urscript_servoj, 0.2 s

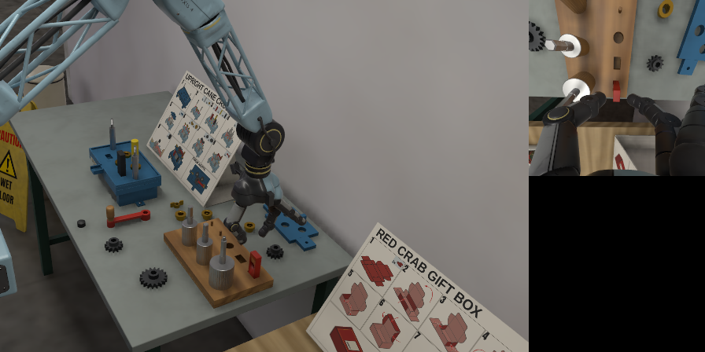R joints -1 45 0 104 0 29 1, 728 9 145, 4 0 -100, 100 0 4, 36, tips 0 -31 175, 30 125 157, 0 28 178, -30 125 157. Torso joints 596. Base. Camera 86 -879 973, 51 69 -52, 83 -54 10
servoj([-0.0205, 0.7924, -0.0080, 1.8142, 0.0061, 0.4994, 0.0138])
rq_move(195)
set_thumb([0.000, -0.031, 0.175])
set_index([0.030, 0.125, 0.157])
set_middle([0.000, 0.028, 0.178])
set_ring([-0.030, 0.125, 0.157])
set_torso([0.596])
set_base([0.000, 0.000, 0.0000])

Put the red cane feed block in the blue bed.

servoj([0.0041, 0.8238, -0.0081, 1.8031, 0.0020, 0.4750, -0.0056])
rq_move(194)
set_index([0.030, 0.124, 0.158])
set_base([0.000, 0.000, -0.0001])
